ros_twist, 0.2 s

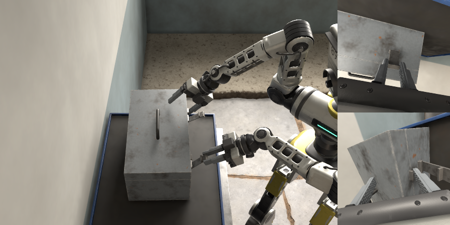R 353 -468 163, 49 -45 -74, -55 50 -67, 87. L 444 -246 129, 65 -60 -47, 68 73 0, 26. Camera 1063 228 1163, -47 -51 -72, -72 69 -1

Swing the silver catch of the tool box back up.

right_twist: {linear: {x: 0.001, y: -0.001, z: -0.001}, angular: {x: 0.00, y: 0.00, z: 0.00}}
right_gripper: {position: 0.087}
left_twist: {linear: {x: 0.050, y: -0.045, z: 0.056}, angular: {x: 0.29, y: 0.32, z: 0.00}}
left_gripper: {position: 0.022}
